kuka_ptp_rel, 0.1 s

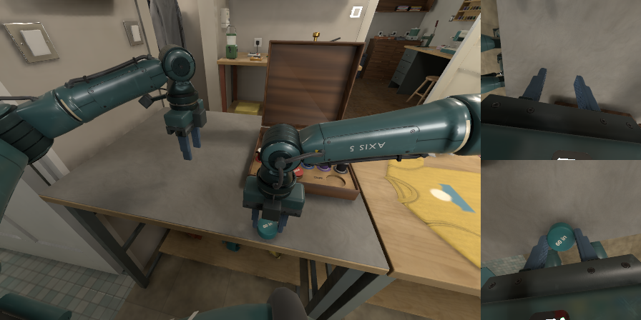R joints 108 14 -107 109 -77 73 91, 360 5 25, 0 1 -100, 0 -100 -1, 45. L joints 93 45 -77 94 93 -105 -41, 485 229 115, 0 1 -100, 100 -1 0, 49. Torso joints 254. Base. Head 12 38. Camera 114 18 395, 77 16 -61, 21 -98 0

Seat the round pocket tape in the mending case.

R: PTP_REL {A1 0.72, A2 0.22, A3 0.73, A4 0.00, A5 0.92, A6 0.73, A7 -0.24}
R: GRIP(42.9)
L: PTP_REL {A1 0.00, A2 0.02, A3 0.01, A4 0.05, A5 0.01, A6 0.00, A7 0.03}
